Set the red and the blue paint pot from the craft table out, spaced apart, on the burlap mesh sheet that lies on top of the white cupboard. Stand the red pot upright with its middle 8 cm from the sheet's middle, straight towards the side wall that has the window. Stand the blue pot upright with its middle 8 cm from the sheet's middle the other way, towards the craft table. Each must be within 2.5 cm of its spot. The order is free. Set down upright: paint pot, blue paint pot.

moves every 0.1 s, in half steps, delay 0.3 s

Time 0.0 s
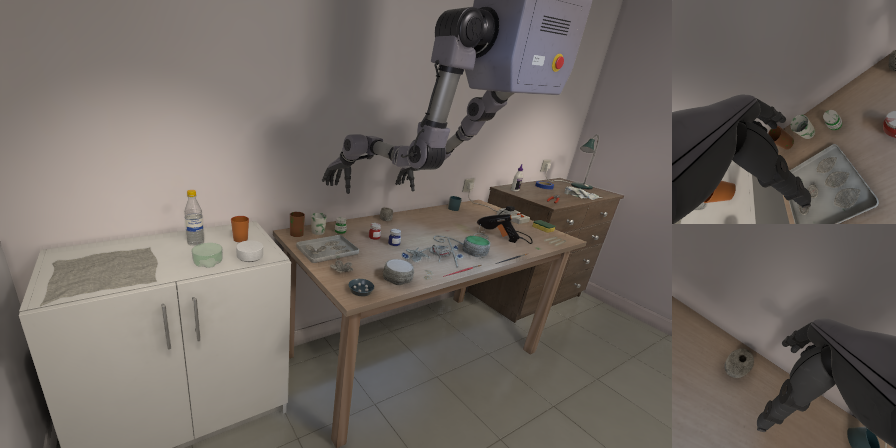C523 R598631707500600500452500588096t515488623i526605624m505606625r484606622l460602603e651527643 L512611619500600500548500412096t515512623i526395624m505394625r484394622l460398603e573556535

hold
B500501494
B499504480
B498508462
B497511448
B497512441
B497512440
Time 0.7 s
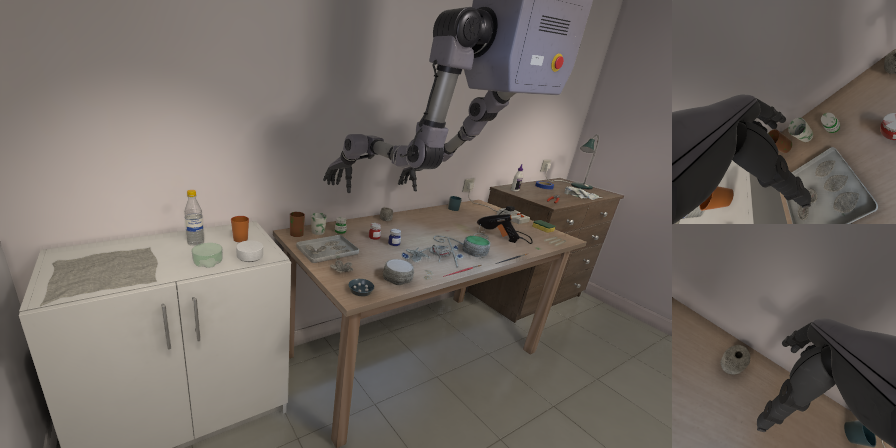C523 R604631707500600500455500589096t515488623i526605624m505606625r484606622l460602603e652527642 L514611623500600500545500411096t515512623i526395624m505394625r484394622l460398603e572556536

B497511448
B498508464
B499504482
hold
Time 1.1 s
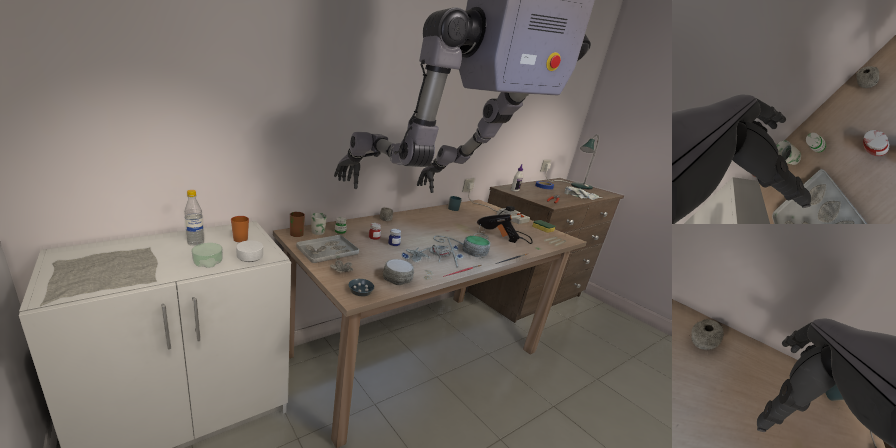C523 R627631707500600500471500596096t515488623i526605624m505606625r484606622l460602603e664527634 L525611640500600500529500404096t515512623i526395624m505394625r484394622l460398603e567556543

hold
hold
hold
R531512494498500500500e522530475 L516506504500506500500t500499500i500501500m500501500r500501500l500501500
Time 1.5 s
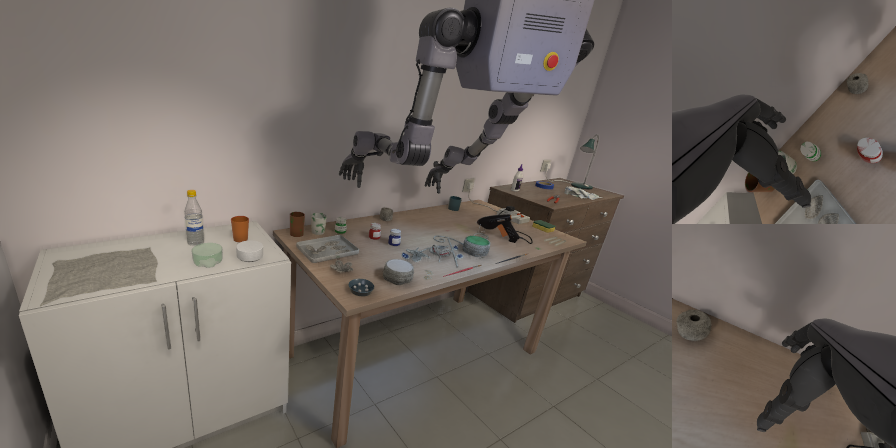C523 R634631705500600500476500597096t515488623i526605624m505606625r484606622l460602603e668527630 L528612644500600500524500403096t515512623i526395624m505394625r484394622l460398603e565556546

R566524487496500497500e540546459 L531512508500514500500t500498501r500503500l500502501
R594532477495500495500e553552451 L545516510500518500500t500488503i500506502m500504501
R596526475494496497500e557546452 L544518514500520500500t500499501i500501501m500502500l500501501
R602522466496492497500e565546441 L546520515500520500500
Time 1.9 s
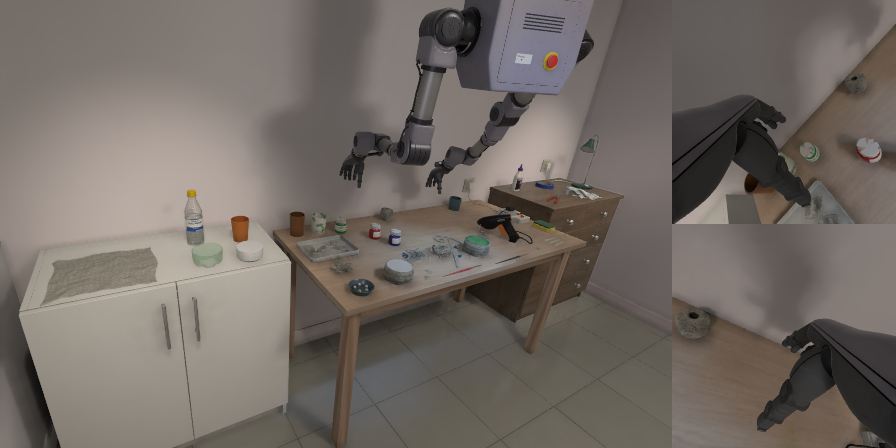C523 R638633705500600499476501597096t515488623i526605624m505606625r484606622l460602603e669529629 L530612644500600500521500402096t515511623i526396625m505394625r484394622l460399604e566556546

R601514460498490498500 L547522513500520500500
R598506449498484500500 L547524513500522500500
R593494443500480500500 L544524514500522500500
R582480435502474500500 L543524512500520498500
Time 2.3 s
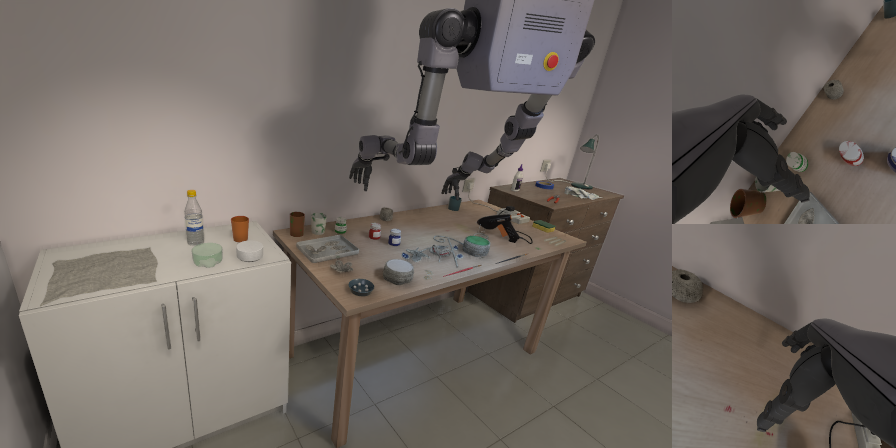C523 R659638699503600496472505596096t515488623i526605624m505606625r484606622l460602603e682540618 L540616647500600500507500400096t515508624i525399626m505397625r484397622l461400604e571556549

R569470427502468502500 L543526510500520498500
R551462426503464505500 L541528512500520500500
R536458430503464507500 L538528514500520500500
R521462440503470507500 L533526509500518500500
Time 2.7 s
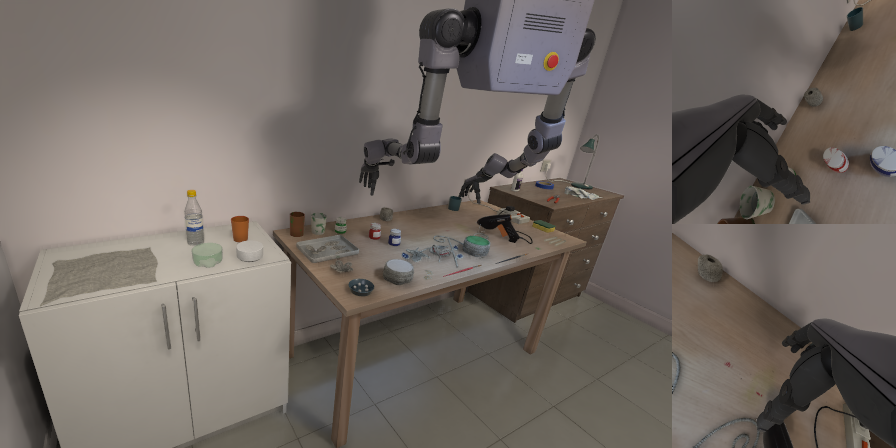C523 R678635685504600497456505590096t515488623i526605624m505606625r484606622l460602603e699547600 L549622650500600500490500400096t515509624i525399626m505396625r484397622l461400604e574555553

R509472455501478504500 L523522505500512500500
R502484474500486502500 L510512503500506500500
L502504502
hold
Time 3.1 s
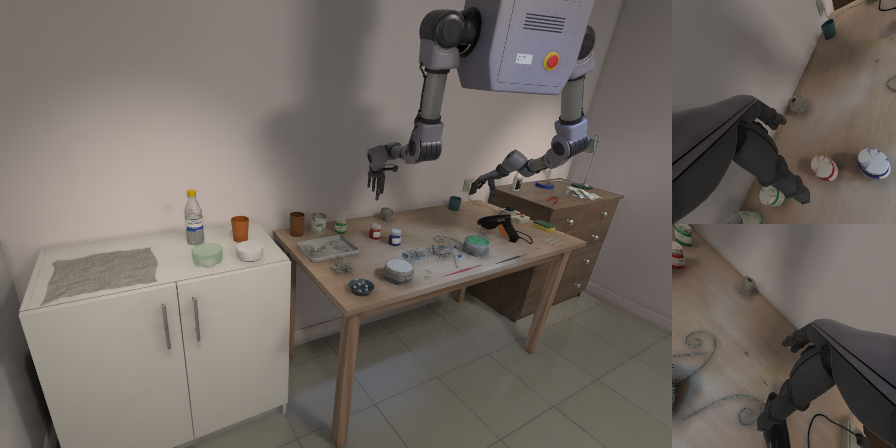C523 R685628673501600500437501578096t515488623i526605624m505606625r484606622l460602603e713547584 L557627652500600500478500403096t515509624i525399626m505396625r484397622l461400604e577554558

L500500500
R500502500
R500508500e500508500 L500508500e500508498
R500522500e500522500 L500522500e500522500
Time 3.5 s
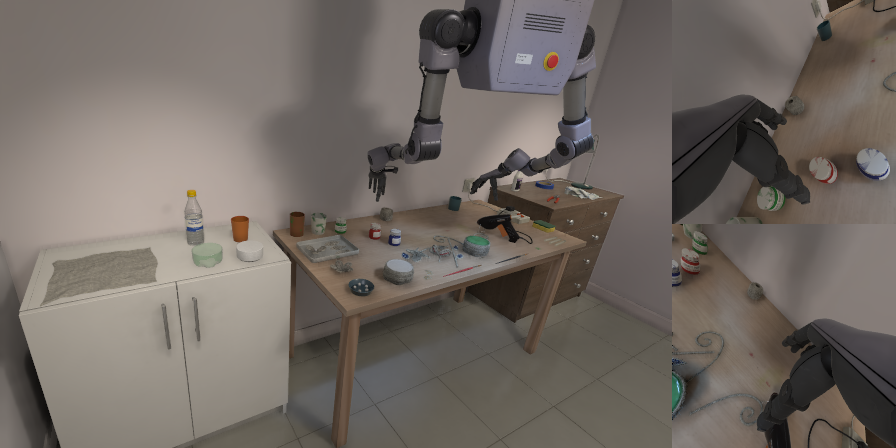C523 R685626669500600500432500574096t515488623i526605624m505606625r484606622l460602603e716547582 L558629653500600500475500403096t515509624i525399626m505396625r484397622l461400604e577554559

R500536500e500536500 L500536500e500536500
R500548500e496544501 L500548500e498542502
R500552500e493544503 L500552500e498542502
R500548500e496544501 L500548500e498542500
